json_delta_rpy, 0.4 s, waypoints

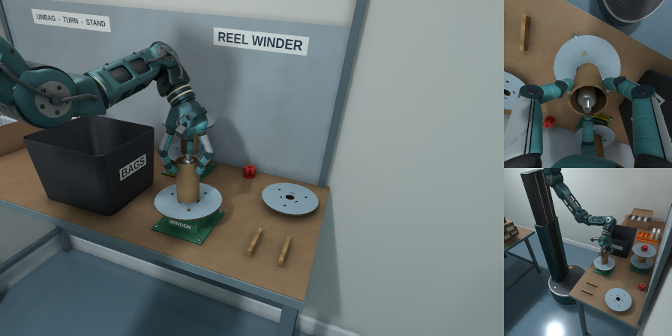R 552 -171 173, -1 1 -100, 17 98 0, 52, tips 0 -34 152, 30 17 152, -30 17 152. Base. Camera -29 -471 514, 86 21 -46, 27 -96 8

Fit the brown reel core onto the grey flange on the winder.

{"arm": {"position": {"x": 0.2, "y": -0.7, "z": -6.2}, "rotation": {"roll": -0.4, "pitch": -0.1, "yaw": 0.0}, "grip": 0.25, "thumb": {"thumb_x": 0.0, "thumb_y": 8.8, "thumb_z": -3.0}, "index": {"index_x": -9.4, "index_y": -5.7, "index_z": -3.1}, "middle": {"middle_x": 10.8, "middle_y": -6.3, "middle_z": -3.9}}, "base": {"forward": 0.3, "left": 0.0, "turn_left": 0.0}}
